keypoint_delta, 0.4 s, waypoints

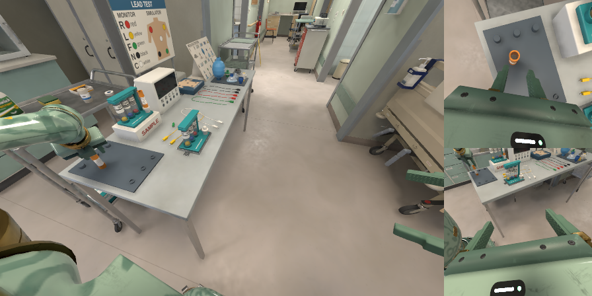R 318 238 115, -61 44 66, 66 -17 73, 110. L -457 383 365, -35 86 37, 73 0 69, 38. Base. Camera 494, 0 70 71, 100 0 0

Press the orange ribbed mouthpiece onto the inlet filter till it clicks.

R500500500 L489503494500500499500500499 B500500500
